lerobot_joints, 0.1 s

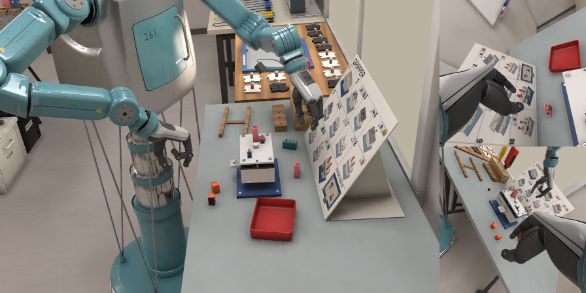R joints 36 80 -66 128 67 -34 -7, 329 -251 951, -1 0 -100, 58 82 0, 19, tips 15 23 124, 15 70 125, 7 44 74. L joints 48 13 -50 85 27 -72 24, 550 38 969, 0 0 -100, -90 43 0, 16, tips 15 -25 125, 15 -69 126, 7 -44 74. Torso joints 411. Base. Camera 997 -1041 1599, -48 71 -51, 85 52 -9
{"right_j1.pos": 36.3, "right_j2.pos": 79.6, "right_j3.pos": -65.8, "right_j4.pos": 127.7, "right_j5.pos": 66.7, "right_j6.pos": -33.9, "right_j7.pos": -6.9, "right_grip.pos": 19, "right_thumb_x.pos": 15.0, "right_thumb_y.pos": 23.3, "right_thumb_z.pos": 124.0, "right_index_x.pos": 15.1, "right_index_y.pos": 70.2, "right_index_z.pos": 125.3, "right_middle_x.pos": 6.6, "right_middle_y.pos": 43.6, "right_middle_z.pos": 73.9, "left_j1.pos": 48.0, "left_j2.pos": 13.0, "left_j3.pos": -50.0, "left_j4.pos": 85.2, "left_j5.pos": 27.1, "left_j6.pos": -71.6, "left_j7.pos": 23.8, "left_grip.pos": 17, "left_thumb_x.pos": 14.5, "left_thumb_y.pos": -25.0, "left_thumb_z.pos": 124.6, "left_index_x.pos": 15.2, "left_index_y.pos": -68.7, "left_index_z.pos": 125.7, "left_middle_x.pos": 6.7, "left_middle_y.pos": -43.8, "left_middle_z.pos": 73.7, "t1.pos": 411.0, "forward.pos": 0.0, "left.pos": 0.0, "turn_left.pos": 0.0}

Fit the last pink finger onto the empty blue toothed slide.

{"right_j1.pos": 36.4, "right_j2.pos": 79.3, "right_j3.pos": -65.7, "right_j4.pos": 127.5, "right_j5.pos": 66.7, "right_j6.pos": -34.3, "right_j7.pos": -6.8, "right_grip.pos": 20, "right_thumb_x.pos": 15.3, "right_thumb_y.pos": 23.9, "right_thumb_z.pos": 124.0, "right_index_x.pos": 15.0, "right_index_y.pos": 70.3, "right_index_z.pos": 125.3, "right_middle_x.pos": 6.5, "right_middle_y.pos": 43.6, "right_middle_z.pos": 74.0, "left_j1.pos": 48.0, "left_j2.pos": 13.0, "left_j3.pos": -49.9, "left_j4.pos": 84.9, "left_j5.pos": 27.2, "left_j6.pos": -71.4, "left_j7.pos": 23.6, "left_grip.pos": 17, "left_thumb_x.pos": 14.7, "left_thumb_y.pos": -24.7, "left_thumb_z.pos": 124.7, "left_index_x.pos": 15.1, "left_index_y.pos": -68.8, "left_index_z.pos": 125.7, "left_middle_x.pos": 6.6, "left_middle_y.pos": -43.8, "left_middle_z.pos": 73.4, "t1.pos": 411.1, "forward.pos": -0.1, "left.pos": 0.2, "turn_left.pos": -0.1}
